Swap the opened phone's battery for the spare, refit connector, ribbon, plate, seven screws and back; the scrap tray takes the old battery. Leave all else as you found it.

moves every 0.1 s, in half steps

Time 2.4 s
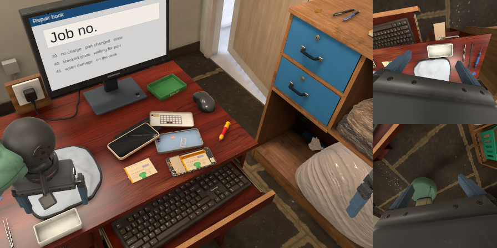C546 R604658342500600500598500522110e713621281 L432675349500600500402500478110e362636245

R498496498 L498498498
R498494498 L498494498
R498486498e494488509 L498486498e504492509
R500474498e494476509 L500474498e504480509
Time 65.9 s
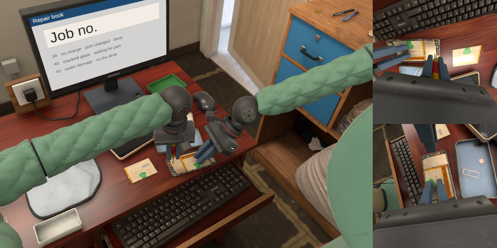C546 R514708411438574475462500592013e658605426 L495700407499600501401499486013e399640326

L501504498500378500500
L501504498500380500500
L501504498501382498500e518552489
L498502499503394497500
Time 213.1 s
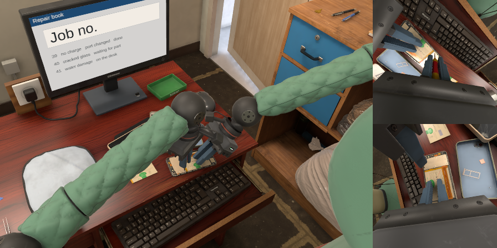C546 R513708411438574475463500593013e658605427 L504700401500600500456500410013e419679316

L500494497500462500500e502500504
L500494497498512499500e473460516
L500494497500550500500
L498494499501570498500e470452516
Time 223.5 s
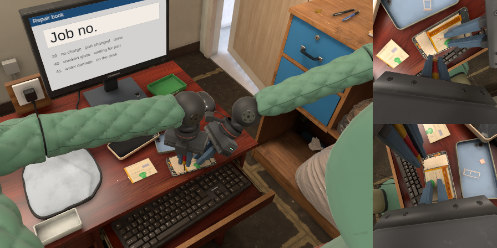C546 R513708411438574475462500593013e658605426 L504700402500600500595500468013e400622334

hold
L500500497
hold
L500496497
hold
hold
hold
L500498497
L500500497
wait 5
L500498497
L500496497
hold
hold
L500498500
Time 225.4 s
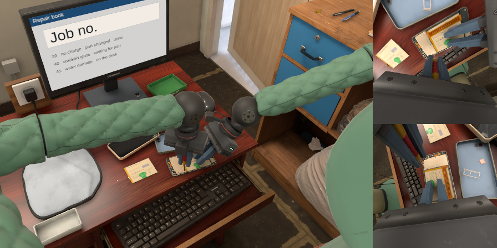C546 R513708411438574475462500593013e658605426 L504700401500600500595500468013e400622334

L500500500
hold
L500500497502500501500
hold
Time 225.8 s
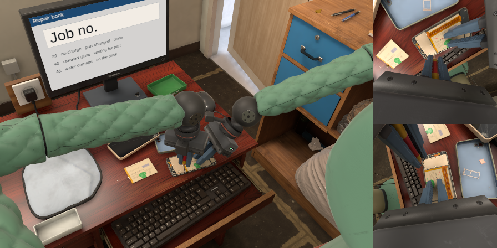C546 R513708411438574475463500593013e658605426 L504700402500600500595500468013e400622334

hold
hold
L500502497500454500500e504514501
L498504499500408500500
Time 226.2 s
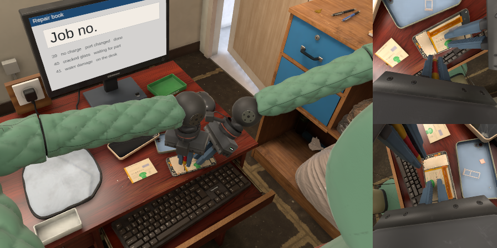C546 R513708411438574475463500593013e658605426 L504700402500600500598500480013e400622334

L498504499500390500500
L498504499500388500500
L500504497501386498500
L500504497501386498500e505542488
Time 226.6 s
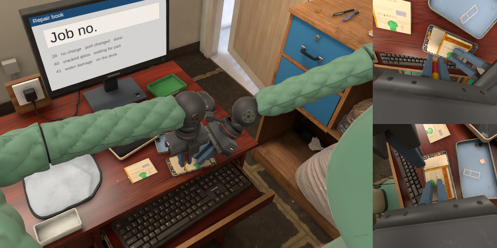C546 R513708411438574475463500593013e658606426 L504700402499600500582501557013e401630332

L500504497501388498500
L500504497500386500500
L500504497500384500500
L500504497501382498500
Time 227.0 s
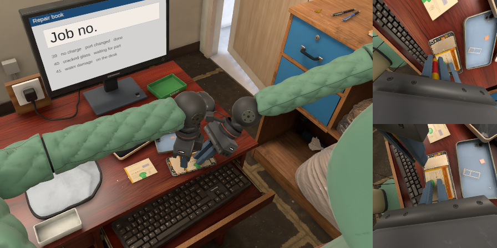C546 R513708411438574475463500593013e658605426 L504700402499600500513500599013e402638329

L500504497501382498500e510552485
L500504497500380497500
L500504497500382497500
L500504497501380498500e516552485
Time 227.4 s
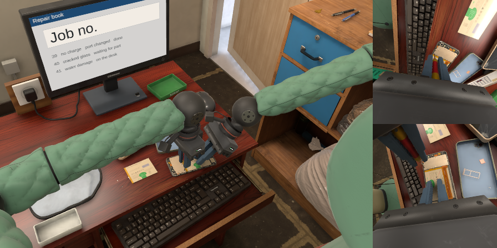C546 R513708411438574475463500593013e658605426 L504700401500600500434500575013e404648326

L500504497500380500500
L500504497500380500500
L500504497500382500500
L500504497501382498500
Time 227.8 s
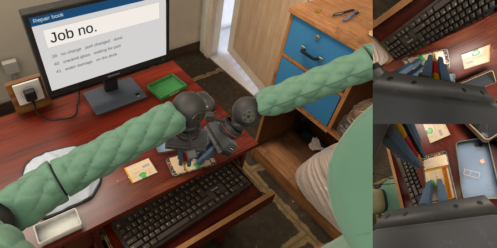C546 R513708411438574475463500593013e658605426 L504700401499600500400499499013e407659323

L500504497501380498500e528560482
L500504497501380498500
L498504499500380500500
L498504499500382500500e543564481
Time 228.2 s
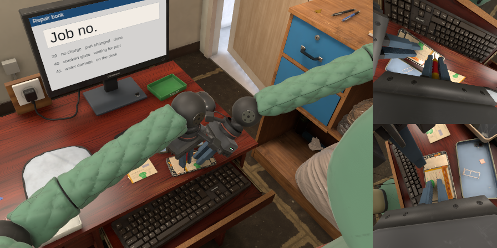C546 R513708411438574475463500593013e658605426 L504700401499600500437500423013e414671319

L500502497498412499500e528540489
L500496497501456498500e504504501
L500492497500508500500e478462516
L500492497500548500500e470446522
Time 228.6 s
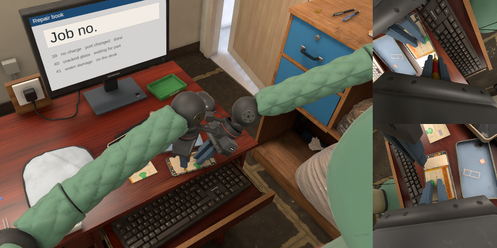C546 R513708411438574475463500593013e658605426 L504700401500600500467500406013e414673318

L498496499500570500500e474450517
L498498499500584500500
L500496497498600499500
L500496497498612499500
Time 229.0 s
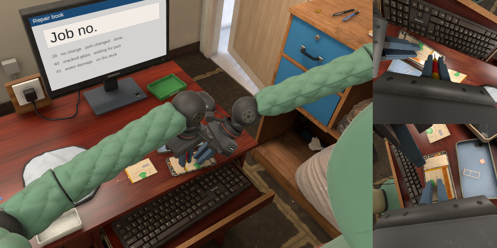C546 R513708411438574475463500593013e658605426 L504699401500600500418500442013e409662321

L498496499501616498500e477444520
L498498499501618498500
L497496497500618500500
L500498497500616500500
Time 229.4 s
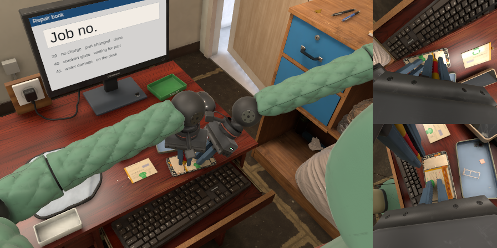C546 R513708411438574475463500593013e658605426 L504699401500600500403500523013e404651325

L500496497500620500500
L500498497500614500500e491450519
L498496499500606500500
L498496499500606500500e498478509
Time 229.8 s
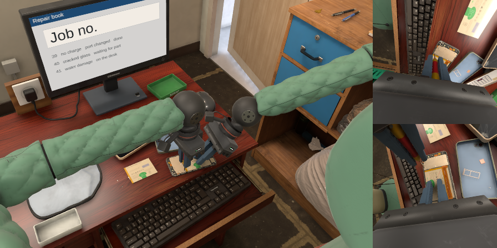C546 R513708411438574475463500593013e658605426 L504699401500600500452500588013e402640328

L500498497500610500500
L500498497501616498500
L500496500501616498500
L500498500500614500500
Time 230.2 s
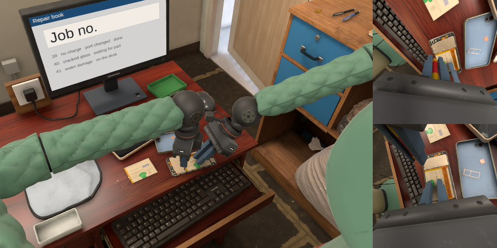C546 R513708411438574475463500593013e658605426 L504699401501600500522500598013e401635330

L500498497502610501500
L500496497501614498500
L500496497501614498500
L498496499500612500500
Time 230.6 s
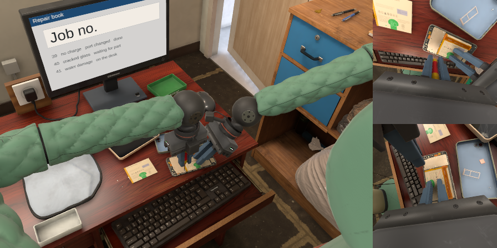C546 R513708411438574475463500593013e658605426 L504699402501600500591499542013e400628332

L500498497502612501500e501462514
L500498497501608498500
L500498497500578500500
hold
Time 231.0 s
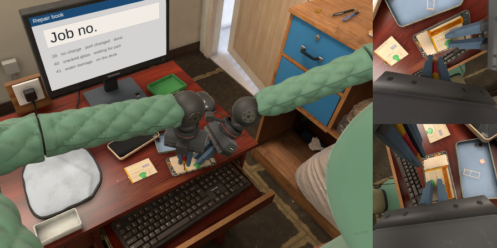C546 R513708411438574475463500593013e658605426 L504699401501600500596499471013e400621334

L500500500500506500500
hold
L500500497502500501500
L500500497
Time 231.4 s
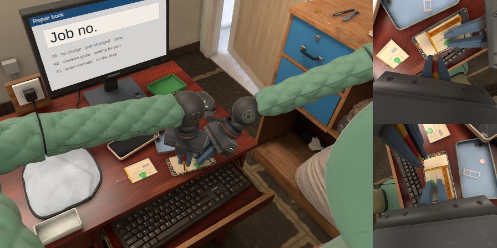C546 R513708411438574475463500593013e658605426 L504700402500600500595500469013e400621334

hold
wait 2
L500498497
L500496497498500499500
hold
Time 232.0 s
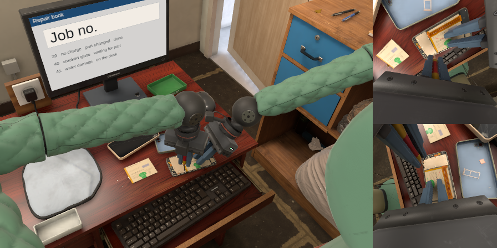C546 R513708411438574475463500593013e658605426 L504700402500600500595500469013e400621334

hold
L500498497
hold
L500500497502500501500
hold
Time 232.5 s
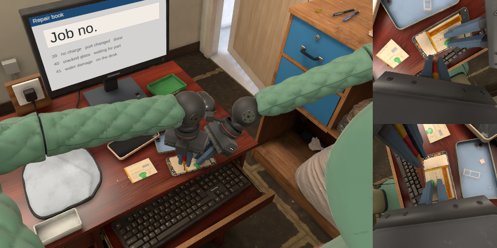C546 R513708411438574475463500593013e658605426 L504700401500600500595500469013e400621334

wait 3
L500498497
L500496497500500497500
hold
L500496497500500500500
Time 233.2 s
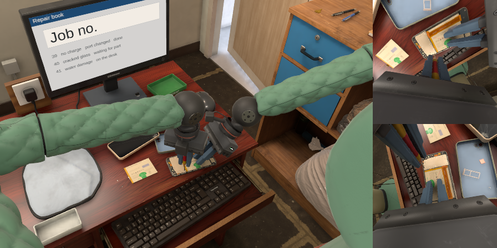C546 R513708411438574475463500593013e658605426 L504700401501600500595499469013e400621334

L501498498
L501500498
hold
L500500497
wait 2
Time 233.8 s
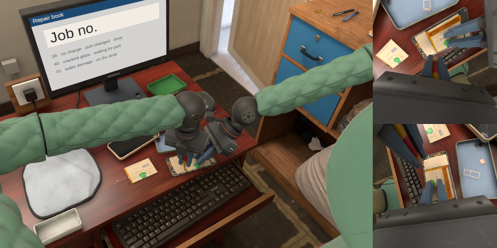C546 R513708411438574475463500593013e658605426 L504700402500600500595500469013e400621334

hold
L498498499
L498496499
hold
L500496497
L500498497
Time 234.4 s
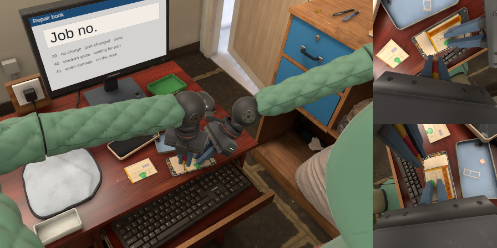C546 R513708411438574475463500593013e658605426 L504700402500600500595500469013e400621334

hold
L500500497
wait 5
L500502497500456500500
L498504499500410500500
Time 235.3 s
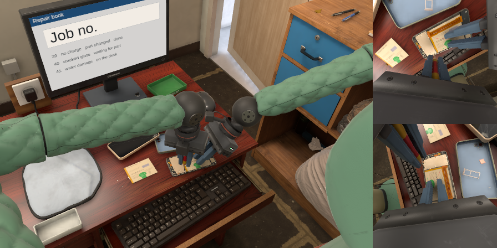C546 R513708411438574475462500593013e658605426 L504700402500600500598500480013e400622334

L498504499500388500500
L498504499500384500500
L498504499500386500500e505540491
L498504499501386498500
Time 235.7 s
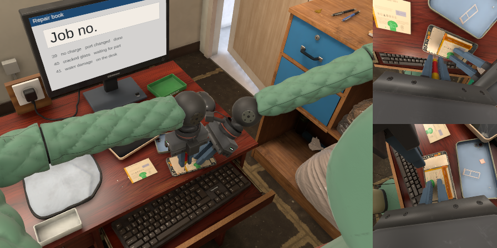C546 R513708411438574475463500593013e658605426 L504700402499600500588501548013e401629332

L500504497501386498500
L500504497500388500500
L500504497500386500500e508542491
L500504497500382500500
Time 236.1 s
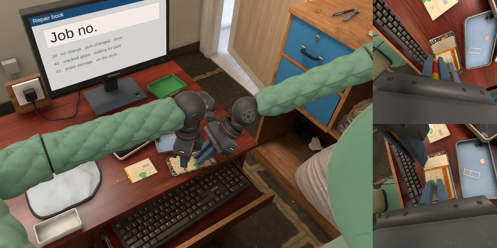C546 R513708411438574475463500593013e658605426 L504700402499600500513500599013e402638329

L500504497501382498500
L500504497501380498500
L500504497501380498500
L500504497498380499500
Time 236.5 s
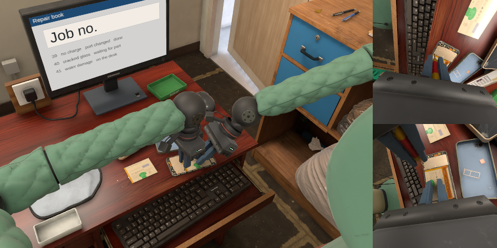C546 R513708411438574475463500593013e658605426 L504700401499600500443499582013e403648326

L500504497500380497500e519554484
L500504497501380498500
L500504497500382500500
L500504497500382500500
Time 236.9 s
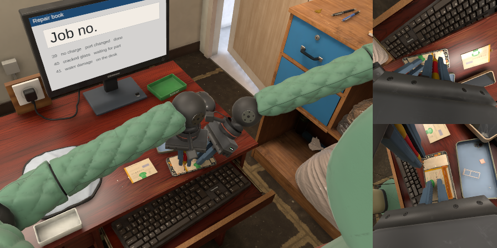C546 R513708411438574475463500593013e658605426 L504700401499600500400499498013e407659323

L500504497501382498500
L500504497501380498500e531562479
L500504497500380497500
L498504499498380499500
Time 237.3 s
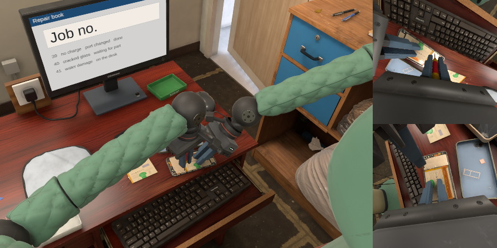C546 R513708411438574475463500593013e658605426 L504700401500600500436500423013e413671319

L500498497498410499500e528540489
L500488497500458500500e505500504
L500484497e494484510
hold
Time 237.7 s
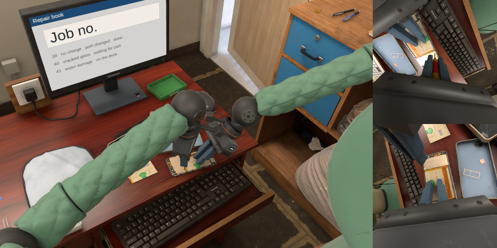C546 R513708411438574475463500593013e658605426 L504698401500600500472500404013e416674318

hold
hold
hold
L498502499e496492505
L498506499500504500500e487474509
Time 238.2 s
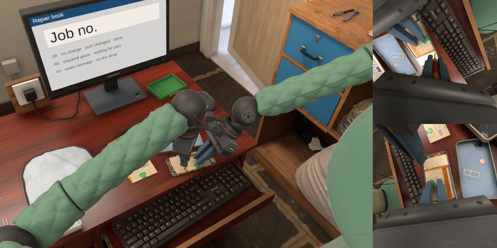C546 R513708411438574475463500593013e658605426 L504699401499600500471500404013e415673318

L498504499500530500500e473452516
L500498497501558498500
L500496497500574497500
L500496497498592499500e481454518
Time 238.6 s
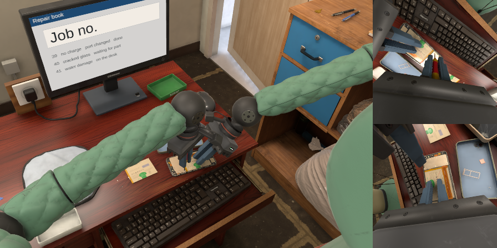C546 R513708411438574475463500593013e658605426 L504699401500600500433500426013e410664321

L498498499500608500500
L498498499500614500500
L500496497500616500500e483448520
L498496499500618500500
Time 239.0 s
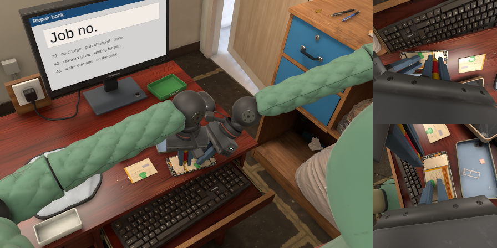C546 R513708411438574475463500593013e658605426 L504699401500600500400500500013e405653325

L498498499500616500500
L500498497498616499500
L500496497500616500500e491454516
L498496499501612498500
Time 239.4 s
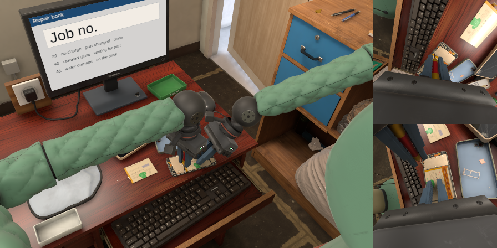C546 R513708411438574475463500593013e658605426 L504699401500600500427500569013e402643328

L498496499501606498500e499482507
L500498497500606500500
L500498497500608500500
L498496499500612500500
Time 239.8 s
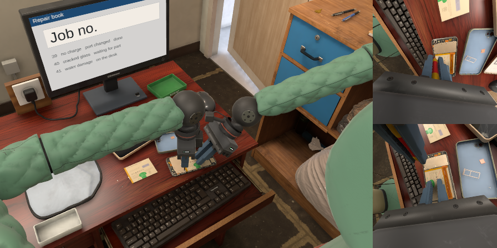C546 R513708411438574475463500593013e658605426 L504699401500600500508500600013e401637329

L498496499500610500500
L501498498501610498500
L501498498501610498500e501466514
L500496497503614500500
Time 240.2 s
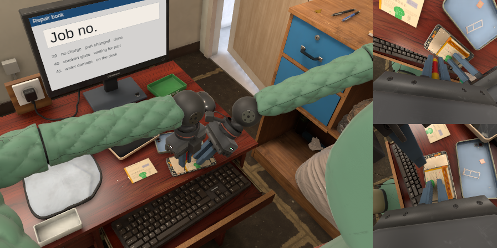C546 R513708411438574475463500593013e658605426 L504699402501600500571500570013e400629331

L500496497502612501500
L500498497500612500500
L498498499500612500500
L498496499501602498500e504472511
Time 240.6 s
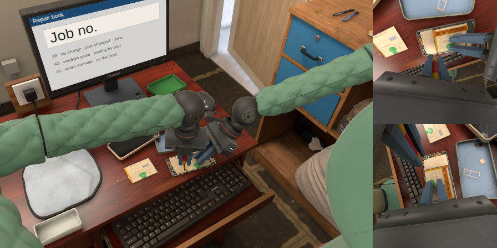C546 R513708411438574475463500593013e658605426 L504699402500600500599500486013e400622333

L500498497500562500500
L500500497
L500502497500504500500
hold
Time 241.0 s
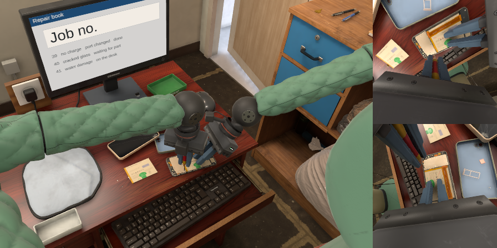C546 R513708411438574475463500593013e658605426 L504700401500600500595499468013e400619334

L500500497502500501500
hold
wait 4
L501498498
L500496497498500499500
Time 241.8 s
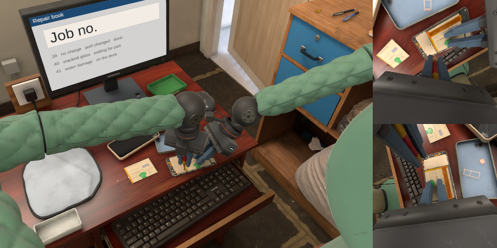C546 R513708411438574475463500593013e658605426 L504700401500600500595500468013e400619335

hold
L498496499
L500498500
L501500498
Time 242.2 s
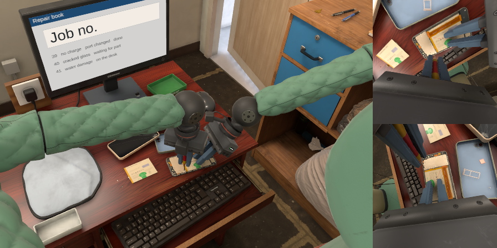C546 R513708411438574475463500593013e658605426 L504700402500600500595500468013e400619335

hold
L500500497502500501500
hold
hold
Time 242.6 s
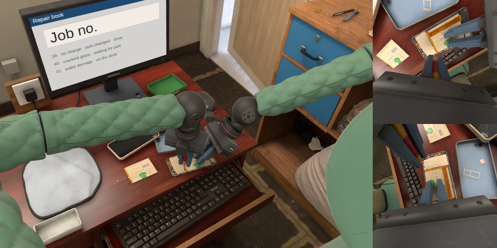C546 R513708411438574475463500593013e658605426 L504700402500600500595501468013e401619335

hold
L498502499500454500500
L498504499500408500500
L498504499500388500500
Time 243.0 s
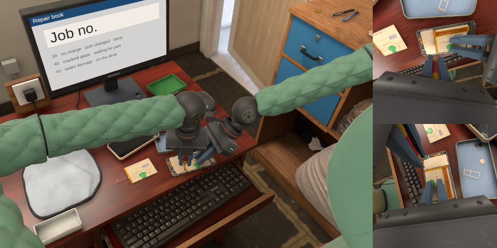C546 R513708411438574475463500593013e658605426 L504700402500600500600501509013e401622334

L498504499501386498500e502538491
L498504499501386498500
L500504497500386500500
L500504497500386500500
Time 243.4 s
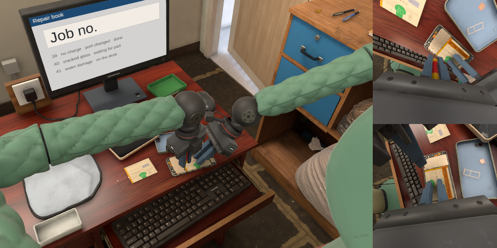C546 R513708411438574475463500593013e658606426 L504700402499600500561501579013e401629332

L500504497501386498500
L500504497501384498500
L500504497500382500500e509550487
L500504497500380500500
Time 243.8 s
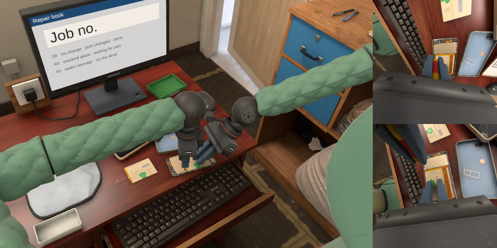C546 R513708411438574475463500593013e658605426 L504700402499600500483500598013e402638329

L500504497501382498500e512548486
L500504497501378498500
L500504497500382497500
L500504497501378498500
